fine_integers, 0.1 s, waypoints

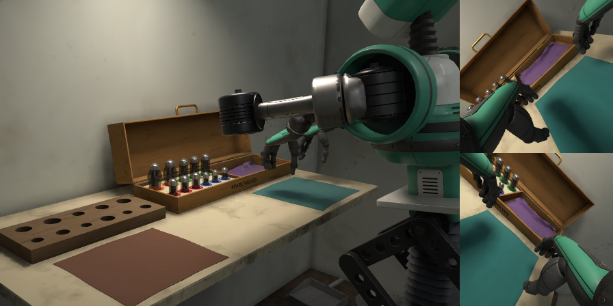R 475 -236 874, 0 2 -100, 97 25 1, 66, tips 15 6 124, 21 87 125, 4 87 125, -13 88 121, -27 90 109. L 459 -40 874, 1 0 -100, -100 10 -1, 66, tips 15 -6 124, 21 -87 125, 4 -87 125, -13 -87 122, -28 -90 109. Base. Camera -335 1065 1209, 66 -72 -21, -73 -68 2
47547,-23589,87373,-19183,-24808,-235,6583,1502,637,12433,2117,8713,12528,398,8727,12521,-1257,8763,12147,-2720,8957,10906,45945,-3999,87362,-21103,23233,-99,6625,1495,-613,12399,2102,-8736,12521,421,-8741,12540,-1261,-8737,12173,-2787,-9032,10871,0,0,0

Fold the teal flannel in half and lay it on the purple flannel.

44818,-23696,84423,-19482,-24534,-62,6494,1511,661,12433,2114,8734,12527,404,8710,12489,-1253,8783,12147,-2685,8802,10913,42980,-4179,84288,-20946,23874,-576,6578,1502,-622,12401,2098,-8756,12521,426,-8777,12541,-1258,-8746,12171,-2775,-9031,10872,86,-1,1
